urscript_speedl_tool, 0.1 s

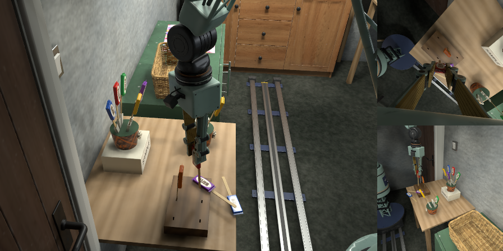R 26 668 758, 5 100 0, -52 2 86, 31. Base. Camera 1687, 0 61 80, 100 -1 0

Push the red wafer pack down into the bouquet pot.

speedl(in_tool([-0.058, 0.074, -0.024, -0.04, -0.02, -0.69]), a=5)
rq_move(212)
set_base([0.000, 0.000, 0.00])
